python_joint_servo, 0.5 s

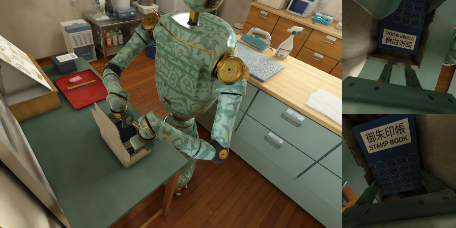R joints 56 11 -64 96 98 -136 31, 434 -20 63, 3 -1 -100, 100 -2 3, 99. L joints 39 28 -38 113 104 -133 11, 424 129 84, 1 -25 -97, -100 3 -1, 29. Torso joints 325. Base. Camera 712 505 785, -54 -45 -71, -73 68 12
right.servo_j([0.970, 0.186, -1.112, 1.680, 1.707, -2.369, 0.543])
right.gripper.move(0.099)
left.servo_j([0.689, 0.490, -0.671, 1.973, 1.811, -2.317, 0.189])
left.gripper.move(0.029)
torso.move(0.325)
base.move(0.000, 0.000, 0.000)

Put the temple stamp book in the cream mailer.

right.servo_j([0.891, 0.163, -1.094, 1.584, 1.563, -2.262, 0.391])
right.gripper.move(0.089)
left.servo_j([0.668, 0.485, -0.663, 1.964, 1.781, -2.304, 0.161])
